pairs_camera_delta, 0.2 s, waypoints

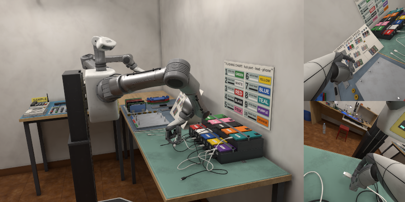R 125 233 1362, 10 99 10, -98 8 16, 0, tips 19 45 123, 19 59 124, 7 48 69, -11 47 60. L -69 -127 1979, 5 97 24, -100 5 1, 0, tips 27 -86 102, 31 -119 131, 6 -43 70, -10 -41 63. Base. Camera 633, -5 -97 -24

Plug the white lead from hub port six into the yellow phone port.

R: position x=+30 y=+6 z=-29 rotation rx=-1.2 ry=-13.0 rz=-3.5 thumb thumb_x=+1 thumb_y=+9 thumb_z=-4 index index_x=+1 index_y=-8 index_z=-4 middle middle_x=+0 middle_y=+0 middle_z=+0 ring ring_x=+0 ring_y=+0 ring_z=+0 | L: position x=-1 y=+0 z=-1 thumb thumb_x=+0 thumb_y=+1 thumb_z=+2 index index_x=+0 index_y=+0 index_z=+0 middle middle_x=+1 middle_y=+0 middle_z=-1 ring ring_x=+0 ring_y=+0 ring_z=+0 | base forward=+0 left=+0 turn_left=+0.0
